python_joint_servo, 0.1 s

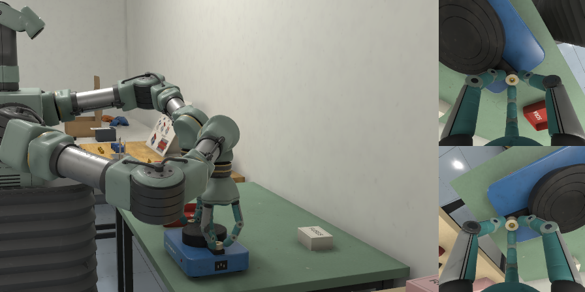R joints 71 48 -64 109 -147 132 148, 472 -266 80, 0 0 -100, 77 63 0, 24, tips 0 -21 146, 17 10 147, -17 10 146. L joints 102 -1 -108 87 -102 87 -131, 461 -82 79, 0 0 -100, -98 18 0, 25, tips 0 20 147, 18 -10 146, -18 -11 146. Torso joints 301. Base. Camera 114 -1424 489, 29 94 -16, 96 -30 0
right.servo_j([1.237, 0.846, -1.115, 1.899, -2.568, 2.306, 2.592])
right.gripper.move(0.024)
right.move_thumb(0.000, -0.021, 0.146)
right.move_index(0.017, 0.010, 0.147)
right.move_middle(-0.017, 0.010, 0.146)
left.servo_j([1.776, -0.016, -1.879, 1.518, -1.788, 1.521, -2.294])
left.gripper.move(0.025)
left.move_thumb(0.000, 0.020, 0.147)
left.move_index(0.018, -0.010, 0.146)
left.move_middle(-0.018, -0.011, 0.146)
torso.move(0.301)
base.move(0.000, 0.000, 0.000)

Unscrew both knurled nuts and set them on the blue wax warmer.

right.servo_j([1.256, 0.852, -1.148, 1.896, -2.534, 2.269, 2.446])
right.gripper.move(0.018)
right.move_thumb(0.000, -0.017, 0.146)
right.move_index(0.015, 0.008, 0.146)
right.move_middle(-0.016, 0.009, 0.147)
left.servo_j([1.755, -0.013, -1.855, 1.513, -1.822, 1.553, -2.127])
left.gripper.move(0.018)
left.move_thumb(0.000, 0.019, 0.147)
left.move_index(0.014, -0.008, 0.146)
left.move_middle(-0.014, -0.009, 0.146)
